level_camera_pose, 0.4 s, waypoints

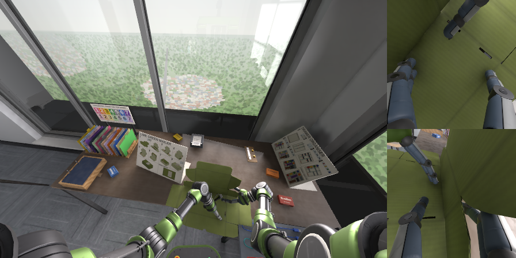R 224 919 350, -82 38 43, 31 -35 89, 54, tips 0 -56 152, 12 18 147, -12 13 147. L 138 955 272, 33 93 16, 38 3 -93, 126, tips 0 75 145, 12 -74 147, -12 -75 146. Base. Camera 974, 0 69 73, 100 0 0
R556730338418538543531465589054t500500500i500500500m500500500 L534739318533593516538503407126t500500500i500500500m500500500 B500500500

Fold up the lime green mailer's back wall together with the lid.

R555733337421539547530457585038i500485497 L534741318534593514538501407117t500496502m500509503
